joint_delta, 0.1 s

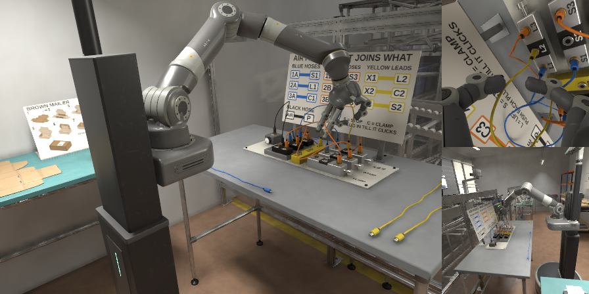R joints -19 51 -56 90 -95 -55 -13, 757 -182 173, 44 -2 -90, -74 56 -38, 26, tips 0 -25 157, 30 124 157, 0 24 160, -30 124 157. Torso joints 810. Base. Camera -375 -801 521, 58 75 -32, 77 -63 -8

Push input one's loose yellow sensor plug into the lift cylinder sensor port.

R419504417497416516598501t500500500i500500500m500500500r500500500 B500500500
